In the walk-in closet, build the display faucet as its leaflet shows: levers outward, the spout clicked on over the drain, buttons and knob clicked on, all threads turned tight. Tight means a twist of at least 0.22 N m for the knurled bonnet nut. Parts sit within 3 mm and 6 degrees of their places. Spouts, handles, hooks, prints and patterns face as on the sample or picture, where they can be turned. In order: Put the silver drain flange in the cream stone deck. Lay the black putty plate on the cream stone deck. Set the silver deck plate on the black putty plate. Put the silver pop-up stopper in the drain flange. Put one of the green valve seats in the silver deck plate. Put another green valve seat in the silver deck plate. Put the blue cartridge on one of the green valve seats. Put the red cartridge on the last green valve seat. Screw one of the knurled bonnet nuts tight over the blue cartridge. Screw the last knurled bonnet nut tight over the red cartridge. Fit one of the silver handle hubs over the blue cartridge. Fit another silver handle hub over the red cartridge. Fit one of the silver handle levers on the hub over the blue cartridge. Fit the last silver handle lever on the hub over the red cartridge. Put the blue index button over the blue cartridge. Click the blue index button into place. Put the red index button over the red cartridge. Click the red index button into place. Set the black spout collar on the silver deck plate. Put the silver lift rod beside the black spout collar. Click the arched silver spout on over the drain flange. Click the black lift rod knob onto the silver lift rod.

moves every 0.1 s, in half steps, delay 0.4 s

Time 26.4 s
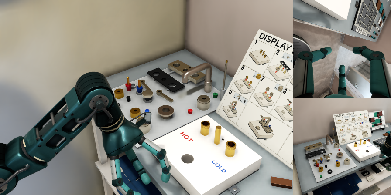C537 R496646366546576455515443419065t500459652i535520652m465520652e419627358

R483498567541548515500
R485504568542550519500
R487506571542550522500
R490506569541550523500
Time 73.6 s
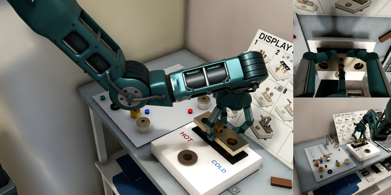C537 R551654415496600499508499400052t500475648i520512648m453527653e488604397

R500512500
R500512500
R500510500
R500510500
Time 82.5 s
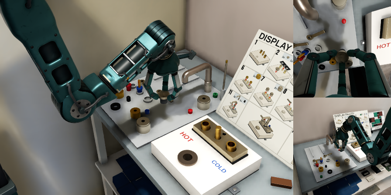C537 R510649451500600501480501402031t500476652i521512651m479512652e453617403

R524502394497504499500t500515494i484490492m518488491
R522504395497504499500t500517493i482489490m521487489
R517508398t500516493i483490491m519488490
R514510407498504501500t500517493i481489490m521486489
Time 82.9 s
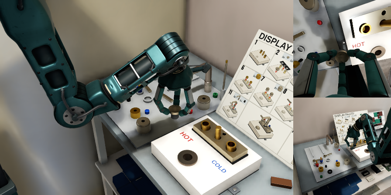C537 R517648430500600501477501403032t500476652i521512652m479512652e454618398

R507518431t500519492i479487489m523485487
R503522457t500520491i478487488m524484486
R500518481t500515494i485491492m518488491
Rt500514494m517488491
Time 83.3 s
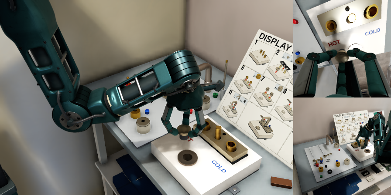C537 R521649408500600501475501403032t500476652i521512652m479512652e456617394

Rm517488491
R501502502m517488491
Rm517488491
Rm517488491
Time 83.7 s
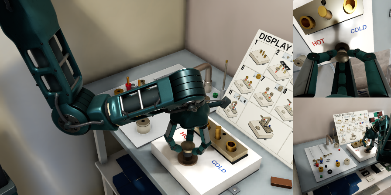C537 R522652398499600500474500404032t500476652i521512652m479512652e457617392

Rm517488491
Rm517488491
Rm517488491
R500506500503500501500i485490492m517488491
R500510500506500501500m517488491
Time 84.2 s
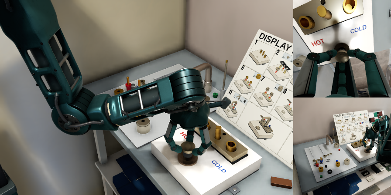C537 R522652398499600500474500404032t500476652i521512652m479512652e457617392

R502510499m517488491
Rm517488491
R500502500m517488491
Rm517488491
Rm517488491
Rm517488491
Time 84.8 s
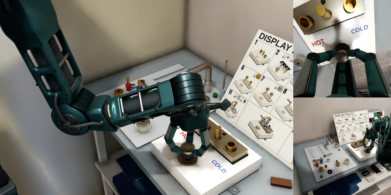C537 R522653398499600502474502404032t500476652i521512652m479512652e457617392

Rm517487491
Ri485490492m517487491
Ri485490492m517487491
R500504500i485490492m517487491
R500506500i485490492m517487491
R500508500i485490492m517487491
R500508500i485490492m517487491
R500510500i485490492m517487491
R500512500i485490492m516487491
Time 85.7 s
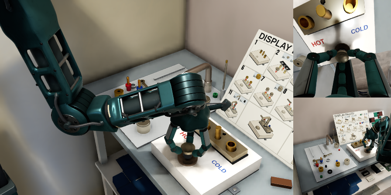C537 R522653398499600502474502404032t500476652i521512652m479512652e457617392

R500512500i485490492m516487491
R500512500i485490492m516487491
R500512500i485490492m516487491
R500512500i485490492m516487491
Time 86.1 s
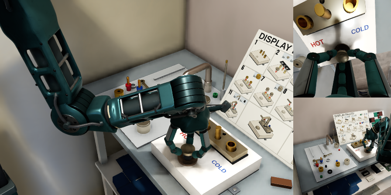C537 R522655398499600502474502404032t500476652i521512652m479512652e456617392

R500512500i485490492m516487491
R500512500i485490492m516487491
R500512500i485490492m516487491
R500510500i485490492m516487491
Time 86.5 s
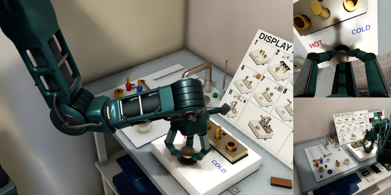C537 R522657398499600502474502404032t500476652i521512652m479512652e456617392

R500508500i485490492m516487491
Ri485490492m516487491
Rt500515494i484489492m517486491
Rt500517493i482488490m519485489
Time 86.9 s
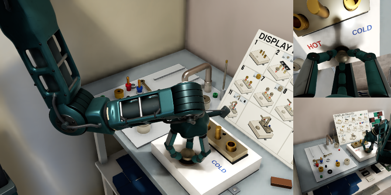C537 R522659398499600502474502404032t500476652i521512652m479512652e455617392

Rt500514495i485490493m516488492
Rt500505498i495497498m506496498
R500502500t500499500i501500500m499500500
Rt500499500i501501500m499501500
Rt500498500i501501500m498501500
Rt500498500i502501500m498501500
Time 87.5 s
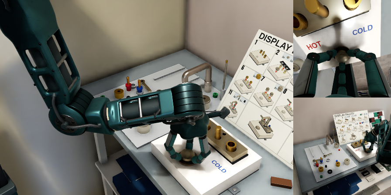C537 R522659398499600502474502404032t500475652i521512652m479512652e455617392

Rt500496500i504502500m497502500
Rt500498500
Ri503502500
hold
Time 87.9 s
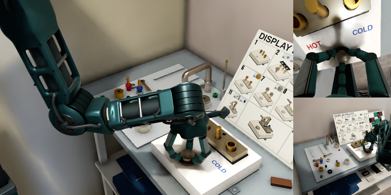C537 R522659398499600502474502404037t500473653i522513652m477513653e455617392

hold
Rt500499500
Ri500500501
hold
hold
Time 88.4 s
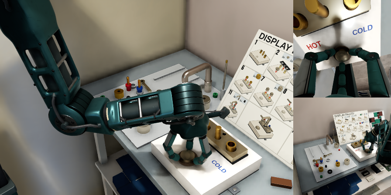C537 R522659398499600502474502404044t500469653i527515652m474515653e455617392

R500486507
R495470518500498500500t500504500i497498500m503498500
R483468544500496500500t500506500i495497500m505497500
R472478571500494500500t500506500
R462486592500492500500t500505500i495497500m504498500
R456492598500492500500t500506498i493496497m507496497
R452498598500492500500t500501500i498499500m502499500
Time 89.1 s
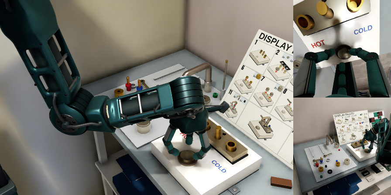C537 R522655400499600502474502403041t500471653i525515653m475514653e455617392

R448500596500492500500
R444502594500490500500
R441502593502490499500
R438504591502492499500
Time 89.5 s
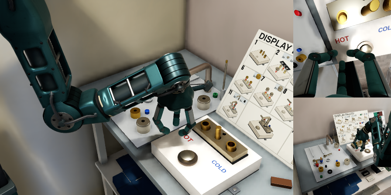C537 R514652418499600501480501402026t500479652i518511651m482511652e450618395

R436504589502492499500
R431506585500490500500
R430508584501490502500
R427510581501490502500
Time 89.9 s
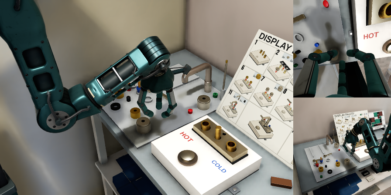C537 R502652438500600501486501401029t500477653i520511653m481511653e444619396

R424510578502490499500
R420512576502490499500
R418516572501492502500
R418520568501492502500
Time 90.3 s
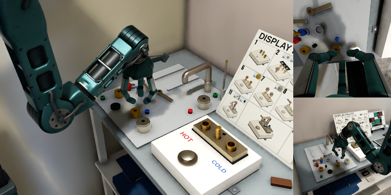C537 R488653455500600500492500400029t500477653i520511653m481511653e441619396

R417526564500492500500
R422534556500492500500
R432542546501494502500
R455546530501496502500
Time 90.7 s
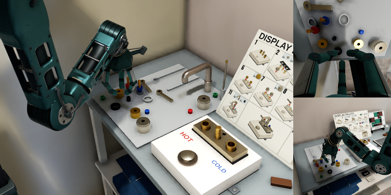C537 R472655470500600500499500400029t500477653i520511653m481511653e441619397

R475544514
R491528504
R500512500502498499500
hold
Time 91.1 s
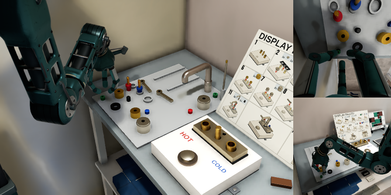C537 R457662481500600499504499400029t500477653i520511653m481511653e442618401

hold
hold
R497512499499500503500
R497520499
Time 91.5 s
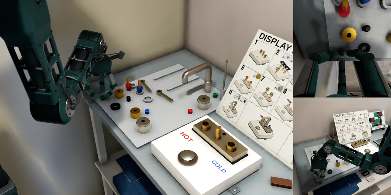C537 R455667482501600500505500400029t500477653i520511653m481511653e441618401

R499524498
R502522499
hold
R500506500
hold
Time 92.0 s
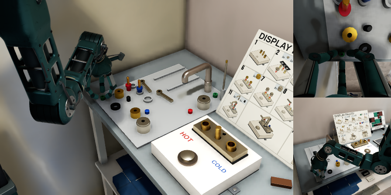C537 R455668482499600500505500400029t500477653i520511653m481511653e441619401

Rt500506500i495497500m505497500
hold
Rt500506500i495497500m505497500
Rt500506500i495497500m505497500
Rt500506500i495497500m505497500
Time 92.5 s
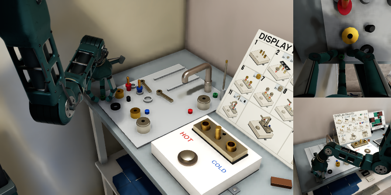C537 R455671482499600500505500400029t500477653i520511653m481511653e441619400

Rt500506500i495497500m505497500
Rt500503498i495497497m505497497
Rt500506496i491495494m509495494
Rt500509495i487493492m512493492
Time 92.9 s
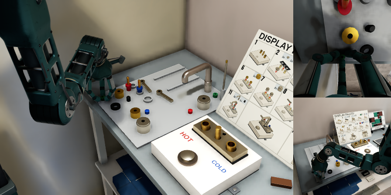C537 R455671482499600500505500400016t500484653i514508653m486508653e441619400

Rt500509495i488493493
hold
hold
R503480501
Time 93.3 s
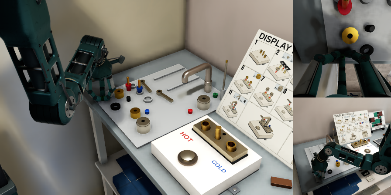C537 R455671482499600500505500400013t500486653i513508653m487507653e441619400

R506454498
R522430493500502500500
R542422484
R565426475500502500500
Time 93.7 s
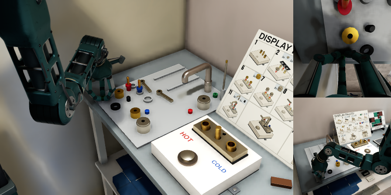C537 R455671482499600500505500400011t500487652i513508653m488507652e441619400

R579438468500502500500
R588452459500502500500
R593462456500502500500
R594472450499504498500
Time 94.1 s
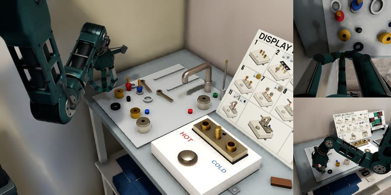C537 R459658480499600500504500400011t500487652i513508653m488507652e442618402

R595478448
R593484444
R593488442500502500500
R591490438
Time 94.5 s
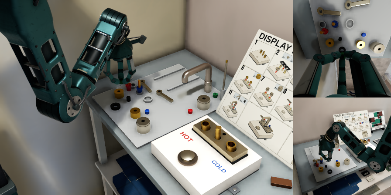C537 R476647473499600501503501400011t500487652i513508653m488507652e445618404

R590492437499504498500t500507496m511495494
R586496434
R586496430499504498500
R583498426
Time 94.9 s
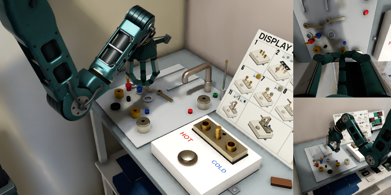C537 R496643461499600501501501400011t500487652i513508653m488507652e452617405

R581500423
R578502423499502498500
R576502419
R572502417499504498500
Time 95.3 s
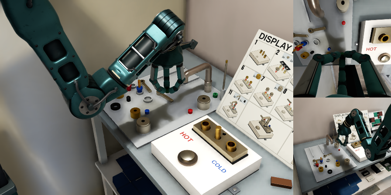C537 R514641448500600501499501400012t500486652i513508653m488507652e461616405

R570504414
R567510413t500507497i488493493m511495494
R565514412500502500500m511495494
R557520415m511495494
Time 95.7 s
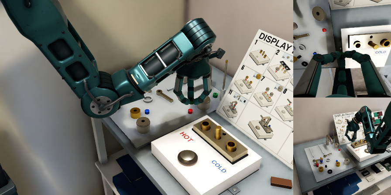C537 R530641432500600501497501400012t500486652i513508653m488507652e471613401

R550528422m511495494
R533536445499502498500m511495495
R518536469m511495495
R505524490m511495494
